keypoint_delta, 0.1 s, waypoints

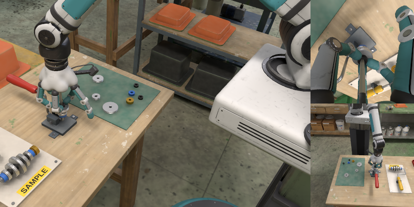R -209 627 678, 0 100 0, -57 0 -82, 15, tips 0 -15 132, 89 -29 145, 10 13 132, -9 13 133, -89 -29 145. Base. Camera 709, 8 65 76, 99 -12 0

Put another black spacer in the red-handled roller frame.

R500500500501500504497500496t500500499i500500500m500501500r500501500l499500500 B499500500
